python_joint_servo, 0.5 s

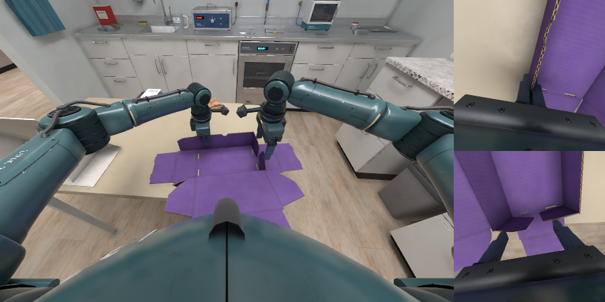R joints 79 34 -80 98 80 -94 -34, 472 -125 911, 3 1 -100, 99 12 3, 88. L joints 79 17 -88 67 81 -83 -34, 553 85 844, 1 -1 -100, -99 -11 0, 3. Torso joints 370. Base. Head 0 49. Camera 106 0 1295, 66 0 -75, 0 -100 0
right.servo_j([1.375, 0.586, -1.399, 1.708, 1.399, -1.637, -0.588])
right.gripper.move(0.088)
left.servo_j([1.372, 0.303, -1.543, 1.167, 1.412, -1.457, -0.587])
left.gripper.move(0.003)
torso.move(0.370)
base.move(0.000, 0.000, 0.000)
head.move(0.000, 0.849)

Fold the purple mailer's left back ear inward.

right.servo_j([1.356, 0.576, -1.409, 1.701, 1.379, -1.619, -0.582])
left.servo_j([1.364, 0.301, -1.552, 1.160, 1.401, -1.446, -0.585])
left.gripper.move(0.000)
head.move(0.002, 0.848)
